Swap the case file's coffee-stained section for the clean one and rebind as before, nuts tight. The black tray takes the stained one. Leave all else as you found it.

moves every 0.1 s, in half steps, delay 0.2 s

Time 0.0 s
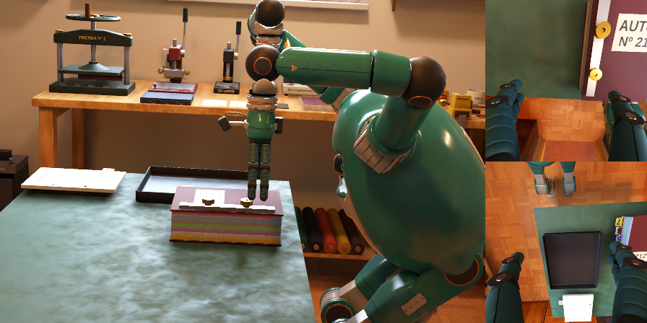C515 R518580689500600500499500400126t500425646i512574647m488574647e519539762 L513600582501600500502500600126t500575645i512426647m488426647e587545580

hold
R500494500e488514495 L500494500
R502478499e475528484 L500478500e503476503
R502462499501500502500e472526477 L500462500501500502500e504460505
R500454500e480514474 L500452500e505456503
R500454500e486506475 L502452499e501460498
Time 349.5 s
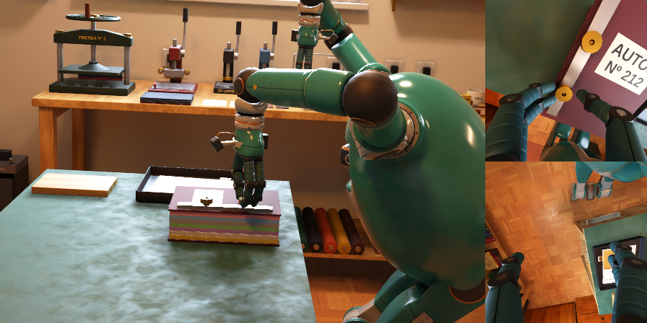C515 R547568739500600500479500402126t500425646i512574647m488574647e577541800 L507612598499600500461500592031t500525645i512476646m488477646e557548542

hold
hold
L500502500
hold
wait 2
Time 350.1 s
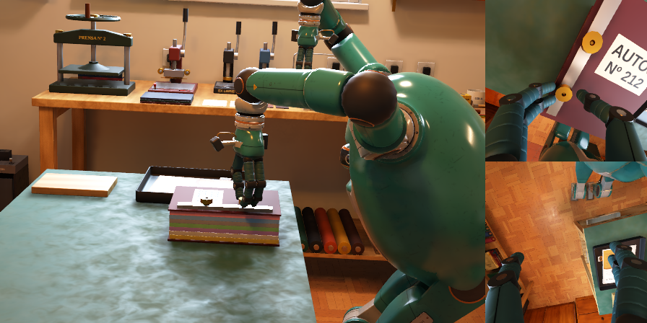C515 R547568739500600500479500402126t500425646i512574647m488574647e577541800 L507612598499600500461500592031t500525645i512476646m488477646e556548542

L500502500t500496500i500504500m500504500
L499504498499506498500
L499502498499518498500t500496500i500504500m500504500
L500500500500536500500t500496500i500504500m500504500
L501500502500566500500t500496500i500504500m500504500
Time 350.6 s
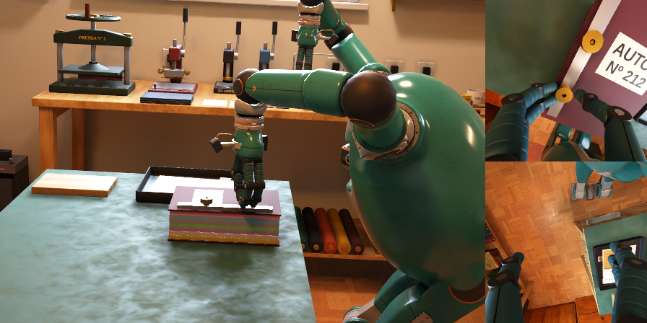C515 R547568739500600500479500402126t500425646i512574647m488574647e577541800 L507613598500600500464500593025t500521645i512479646m488480646e556548542

L502500501500594500500t500496500i500504500m500504500
L502500499500606500500i500501500m500502500
L500500500500610500500t500488495i500509497m500510497e499506498
L500500500500610500500t500482491i500514494m500514494
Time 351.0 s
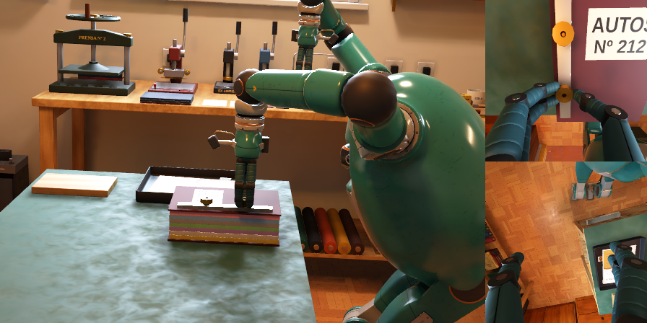C515 R547568739500600500479500402126t500425646i512574647m488574647e577541800 L507613598500600500518500598018t500518645i512482647m488483647e556548542

L500500500498610501500t500483492i500513495
L499500498498610501500t500482492i500514495m500516494
L499498498500610500500t500480491i500515495m500517494
L498498499500610500500t500479490i500516494
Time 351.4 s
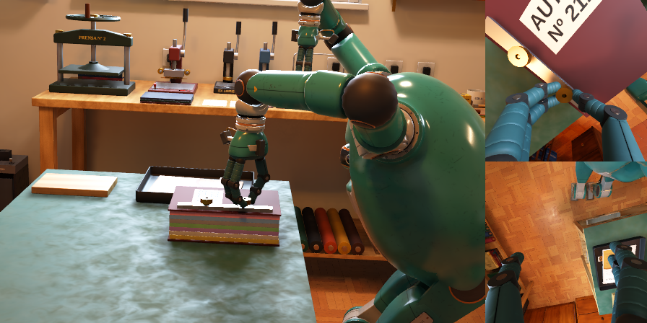C515 R547568739500600500479500402126t500425646i512574647m488574647e577541800 L508613598500600500583500555015t500516644i512484646m488484646e557549542

L498498499500610500500t500480490i500515494
L498498499500612500500t500481491i500514495m500515494
L498498501498610501500
L498498501499610502500t500483493i500512496m500513495e498506499
